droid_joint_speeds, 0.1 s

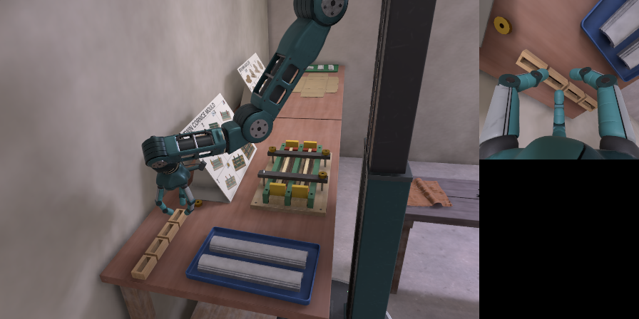R joints -36 30 63 -39 -110 -71, 464 195 98, -1 -3 -100, -16 99 -3, 41, tips 0 -29 152, 25 14 152, -25 14 152. Torso joints 835. Base. Camera 22 944 701, 27 -84 -47, -96 -26 -8

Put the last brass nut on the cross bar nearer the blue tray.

[0.37, -0.30, 0.15, -0.15, 0.32, -0.21, 0.72, 0.000, 0.000, 0.000, 0.000, 0.000, 0.000, 0.000, 0.000, 0.000, 0.000, 0.000, 0.000, 0.00]
